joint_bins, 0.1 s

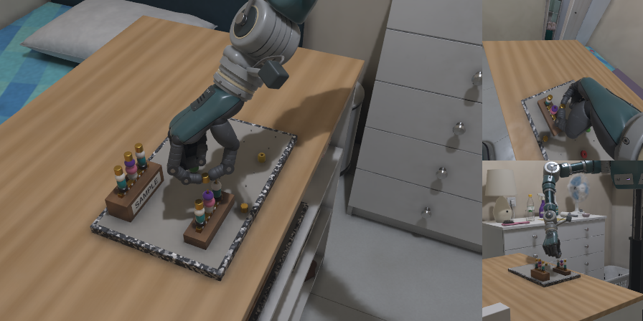R joints 83 23 -137 80 11 2 106, 538 0 90, -19 23 -96, 77 64 0, 1, tips 18 34 106, 19 57 109, 6 44 70, -10 41 62, -22 39 56. Torso joints 869. Base. Camera 276 401 571, 33 -66 -68, -90 -45 -1

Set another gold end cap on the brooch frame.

129 128 128 130 128 126 128 0 128 128 128 128 128 128 128 128 128 128 128 128 128 128 128 128 128 128 128
